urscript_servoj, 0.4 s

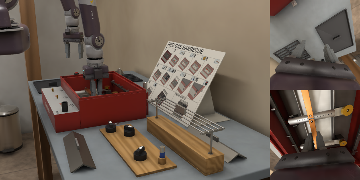R joints -21 44 43 84 5 10 107, 388 -60 81, -1 1 -100, 100 -1 -1, 15. L joints 30 35 32 90 0 24 21, 399 381 178, -1 -1 -100, -77 64 0, 64. Torso joints 853. Base. Camera 67 -1245 439, 37 89 -27, 92 -39 -2
servoj([-0.3652, 0.7626, 0.7474, 1.4589, 0.0798, 0.1742, 1.8640]) # right
rq_move(215) # right
servoj([0.5165, 0.6047, 0.5620, 1.5646, 0.0040, 0.4181, 0.3623]) # left
rq_move(81) # left
set_torso([0.853])
set_base([0.000, 0.000, 0.0000])

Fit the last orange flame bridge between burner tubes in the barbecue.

servoj([-0.3672, 0.7915, 0.7487, 1.4385, 0.0840, 0.1635, 1.8617]) # right
rq_move(255) # right
